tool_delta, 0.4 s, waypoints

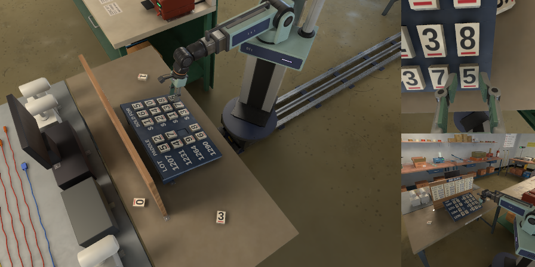R -140 1035 871, -26 95 -16, -53 0 85, 39. Base. Camera 1100, 0 85 53, 100 0 0

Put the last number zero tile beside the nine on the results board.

R524432466494506478538 B500500500
